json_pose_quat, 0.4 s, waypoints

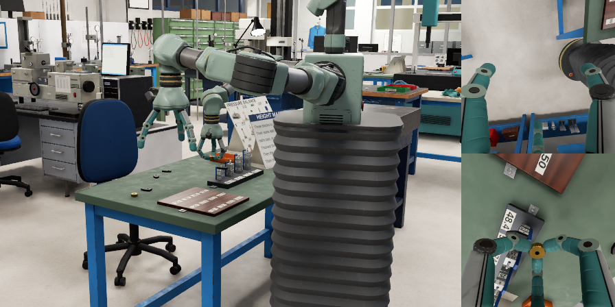R 501 -284 94, 0 0 -100, 92 -39 0, 21, tips 0 -20 132, 16 8 132, -16 8 132. L 424 419 304, 0 0 -100, 0 -100 0, 142, tips 0 82 147, 71 -41 147, -71 -41 147. Base. Camera -39 1744 582, 22 -95 -22, -97 -22 1
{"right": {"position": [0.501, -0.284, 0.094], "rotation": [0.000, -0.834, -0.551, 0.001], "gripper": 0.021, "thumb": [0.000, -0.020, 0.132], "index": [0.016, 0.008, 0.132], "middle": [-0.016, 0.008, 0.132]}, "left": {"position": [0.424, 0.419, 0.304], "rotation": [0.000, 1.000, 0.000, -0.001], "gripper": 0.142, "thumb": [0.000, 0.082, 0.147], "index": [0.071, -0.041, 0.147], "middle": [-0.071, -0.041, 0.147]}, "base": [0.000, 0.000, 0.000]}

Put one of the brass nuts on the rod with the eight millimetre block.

{"right": {"position": [0.471, -0.288, 0.093], "rotation": [-0.001, -0.659, -0.752, 0.001], "gripper": 0.006, "thumb": [0.000, -0.017, 0.130], "index": [0.012, 0.006, 0.130], "middle": [-0.013, 0.005, 0.130]}}
